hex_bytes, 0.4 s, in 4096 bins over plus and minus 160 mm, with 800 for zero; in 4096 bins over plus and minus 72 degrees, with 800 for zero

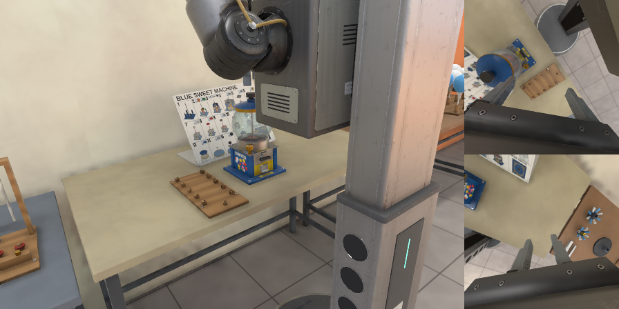R 365 115 1280, -3 98 20, 24 -19 95, 37. L 47 134 903, 0 100 0, -28 0 -96, 100. Base. Camera 497, -2 37 93, 100 7 0

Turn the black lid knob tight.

done
